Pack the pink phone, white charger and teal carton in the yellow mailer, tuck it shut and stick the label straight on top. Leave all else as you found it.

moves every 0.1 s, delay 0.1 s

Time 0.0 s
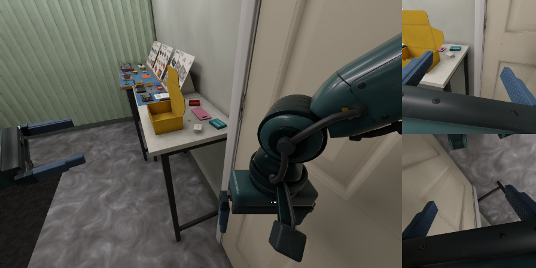C534 R525581290500600499400500499110e568472260 L431554323577508563560524424110e411613255

hold
R500498500 L500498500
R500493500e500493500 L500493500e500493500
R500487500e499486501 L500486500e501486500
R500480500e499480501 L500480500e500480500
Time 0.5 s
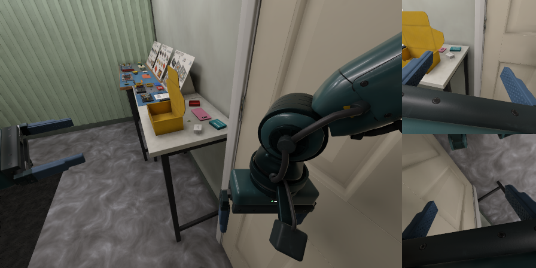C534 R525580290500600499400500499110e568473260 L431554323577508563560524424110e411613255

R500476500e502478498 L500476500e498477501
R500474500e503478497 L500474500e497476502
R500475500e503479498 L500475500e498477502
R500477500e501479500 L500478500e499478501
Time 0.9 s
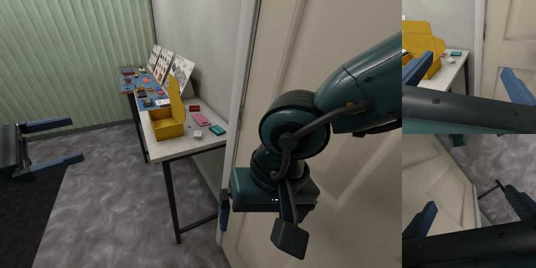C534 R525579290500600499400500499110e569472259 L431552323577508563560525424110e410612256

R500479500e500479500 L500479500e500479500
R500480500e499479500 L500480500e501480500
R500480500e500479500 L500480500e501480500
R500480500e500479501 L500480500e500480499
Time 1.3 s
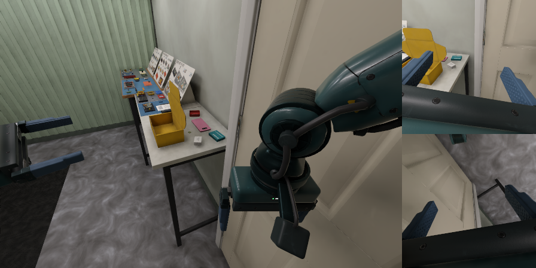C534 R525579290500600499400500499110e569472259 L431552323577508563560524424110e410612256

R500480500e499479501 L500480500e501480499
R500479500e500479500 L500479500e500479500
R500479500e500479500 L500479500e500479500
R500479500e500479500 L500479500e500479500
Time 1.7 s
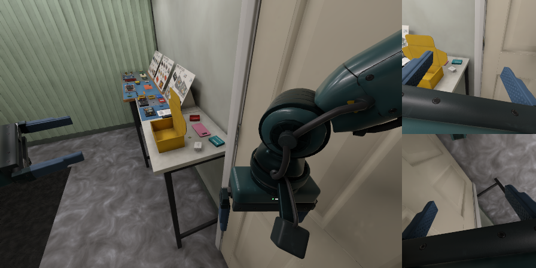C534 R525579290500600499400500499110e569472259 L431552323577508563560524424110e410612256

R500483500e497479502 L500483500e502481498
R500489500e495482504 L500488500e505485496
R500495500e496490503 Le504492497
hold
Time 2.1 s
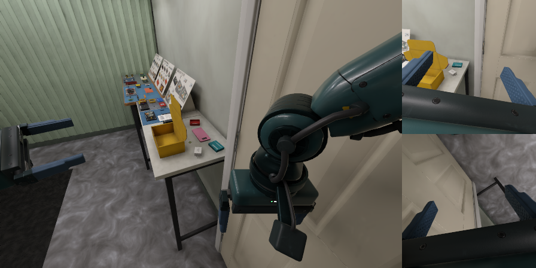C534 R525581290500600499400500499110e568472260 L431554323577508563560524424110e411613255

hold
hold
hold
hold
R500500500 B500501499
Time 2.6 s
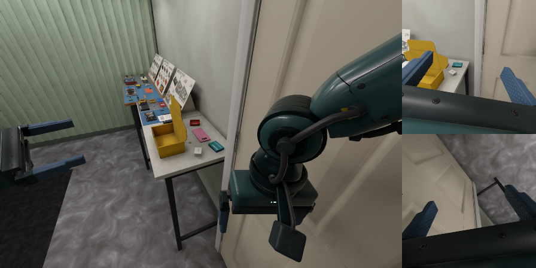C534 R525581290500600499400500499110e568472260 L431554323577508563560524424110e411613255

B501503498
B503505497
B504507496
B504509495
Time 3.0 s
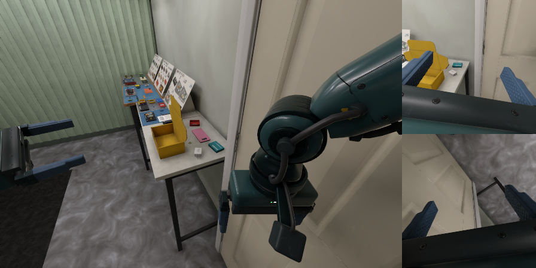C534 R525581290500600499400500499110e568472260 L431554323577508563560524424110e411613255

B505511493
B506513492
B508515491
B509516490
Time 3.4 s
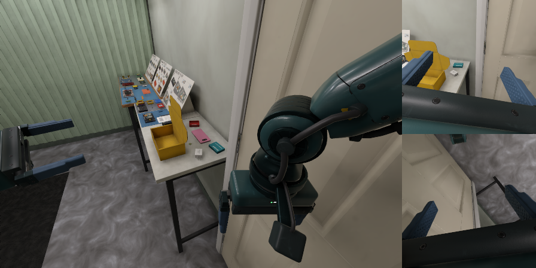C534 R525581290500600499400500499110e568472260 L431554323577508563560524424110e411613255

B509518488
B510520487
B511522486
B512524485
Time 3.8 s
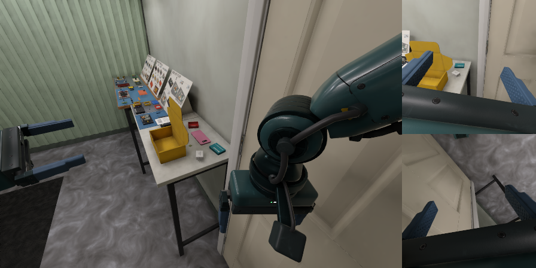C534 R525581290500600499400500499110e568472260 L431554323577508563560524424110e411613255

B513526484
B514527483
B514528482
B515530481
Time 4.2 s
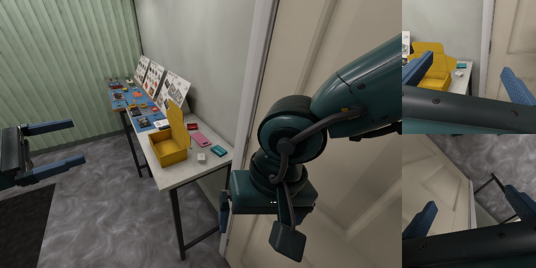C534 R525581290500600499400500499110e568472260 L431554323577508563560524424110e411613255

B516531480
B516533480
B517534479
B518535478
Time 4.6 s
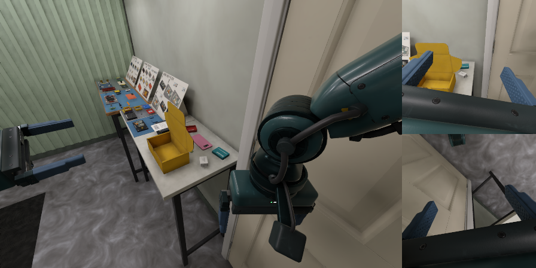C534 R525581290500600499400500499110e568472260 L431554323577508563560524424110e411613255

B519536477
B519537477
B519537476
B519538476
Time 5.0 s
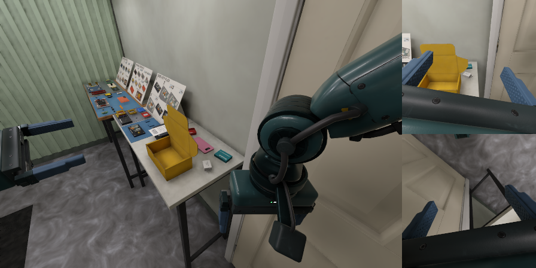C534 R525581290500600499400500499110e568472260 L431554323577508563560524424110e411613255

B520539475
B521540475
B521540474
B521541474
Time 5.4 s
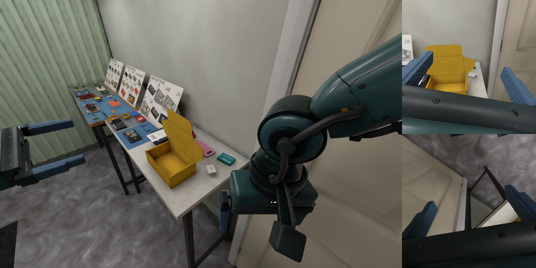C534 R525581290500600499400500499110e568472260 L431554323577508563560524424110e411613255

B521541474
B521541474
B521541474
B521542474
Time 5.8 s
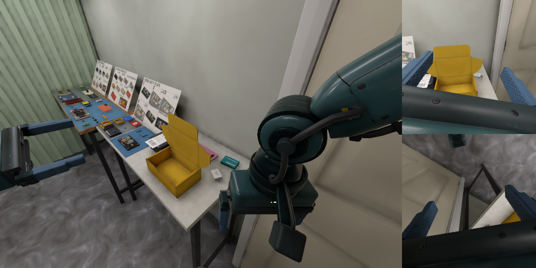C534 R525581290500600499400500499110e568472260 L431554323577508563560524424110e411613255

B521542474
B521541474
B521540475
B521540475
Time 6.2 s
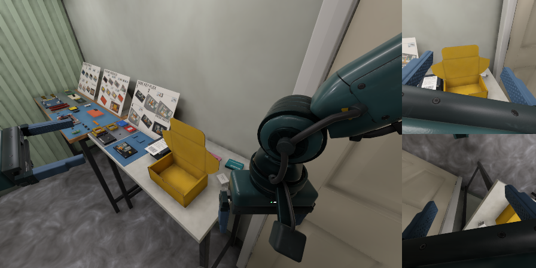C534 R525581290501600499400501499110e570472260 L431554323577508563560524424110e413613253

B521540475
B520539475
B519539475
B519538476
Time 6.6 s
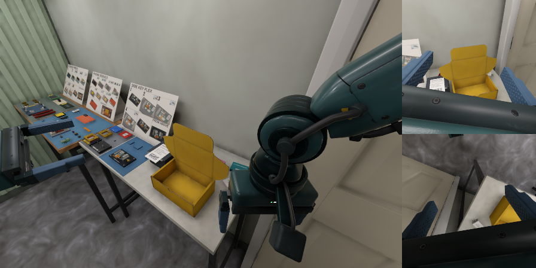C534 R525581290500600499400500499110e568472260 L431554323577508563560524424110e411613255

B519537476
B519536477
B518535478
B517534479
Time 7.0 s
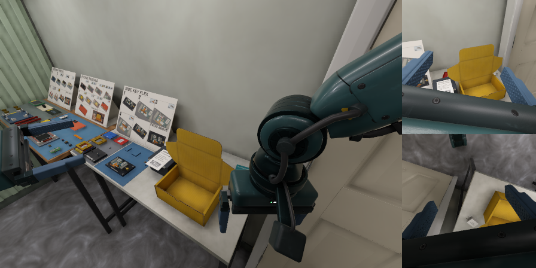C534 R525581290500600499400500499110e568472260 L431554323577508563560524424110e411613255

B517533480
B516532480
B515530481
B514528482
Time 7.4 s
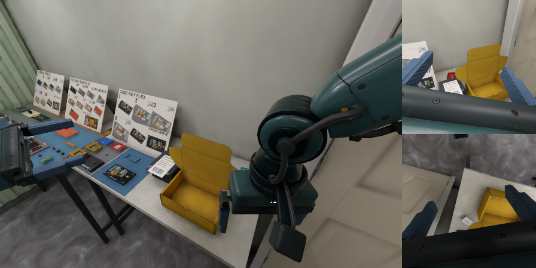C534 R525581290501600499400501499110e568472260 L431554323577508563560524424110e411613255

B514527483
B513526484
B512524485
B511522486
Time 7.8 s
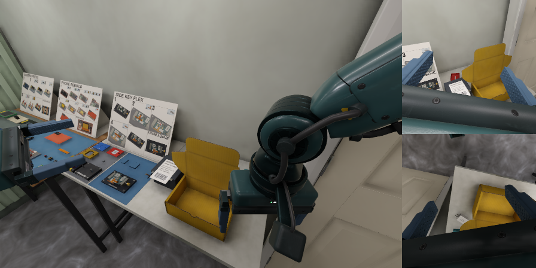C534 R525581290501600499400501499110e568472260 L431554323577508563560524424110e411613255

B510521487
B509519488
B509517489
B508515490
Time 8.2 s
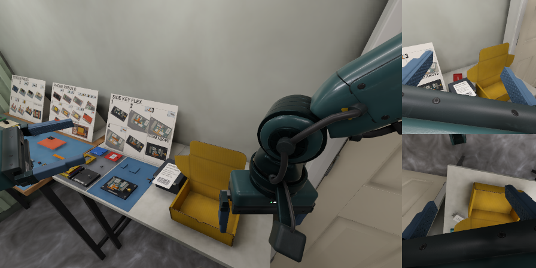C534 R525581290501600499400501499110e568472260 L431554323577508563560524424110e411613255

B507513492
B505511493
B504509494
B503507495
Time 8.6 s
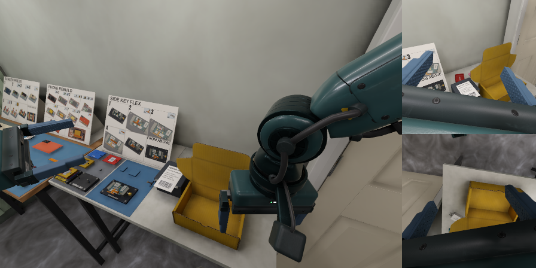C534 R525581290501600499400501499110e568472260 L431554323577508563560524424110e411613255

B503505497
B502503498
hold
hold
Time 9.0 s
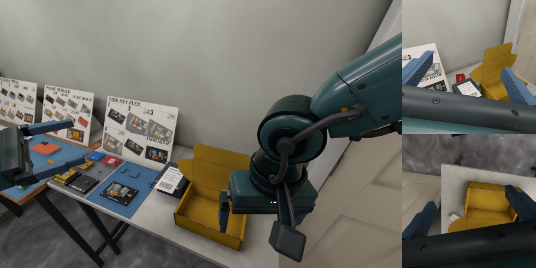C534 R525581290501600499400501499110e568472260 L431554323577508563560524424110e411613255

R501499502500501500480
R505494514499507502500e518506509
R509489528497514505500e535514517
R513487536496518506500e540519519
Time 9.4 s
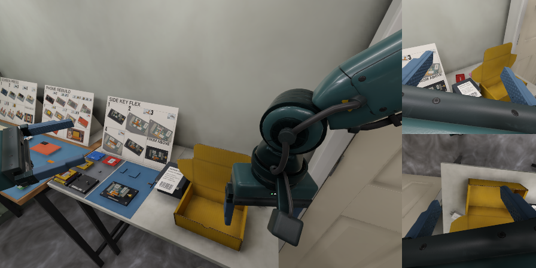C534 R527579296497600498400497509090e575475264 L431554323577508563560524424110e411613255

R514487537496518505500e537522518
R512488537497518505500e533523518
R512490538497519505500e529524518
R512492539497519505500e525524518
